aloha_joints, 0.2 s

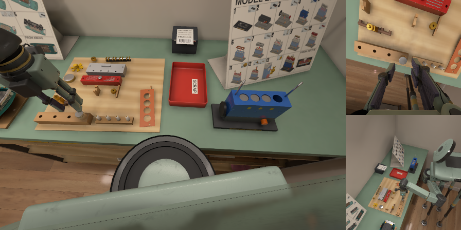R joints -110 106 65 120 63 102 -21, 483 264 113, 0 -1 -100, 9 -100 1, 40. Torso joints 558. Base. Head -8 61. Camera 221 -9 449, 48 -7 -88, -15 -99 0
[-1.920, 1.842, 1.142, 2.093, 1.104, 1.781, -0.374, 0.33, 0.558, 0.000, 0.000, 0.000, -0.146, 1.068]

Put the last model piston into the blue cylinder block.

[-1.924, 1.835, 1.151, 2.099, 1.121, 1.776, -0.369, 0.33, 0.558, 0.000, 0.000, 0.000, -0.146, 1.067]
